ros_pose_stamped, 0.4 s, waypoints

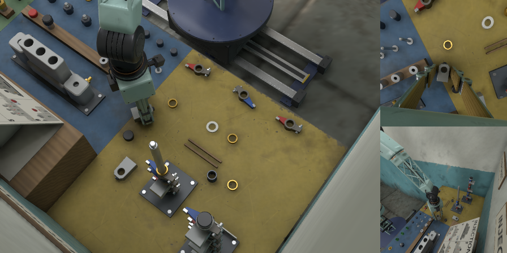R 807 341 27, 0 0 -100, 53 85 0, 52. Camera 1136 862 1223, -28 -29 -91, -62 78 -6
pose: {position: {x: 0.8074, y: 0.3411, z: 0.0269}, orientation: {x: 0.274, y: 0.962, z: 0.001, w: 0.001}}
gripper: {position: 0.0518}

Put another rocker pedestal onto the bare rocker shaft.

pose: {position: {x: 0.8073, y: 0.3411, z: 0.0270}, orientation: {x: 0.274, y: 0.962, z: 0.001, w: -0.002}}
gripper: {position: 0.0288}
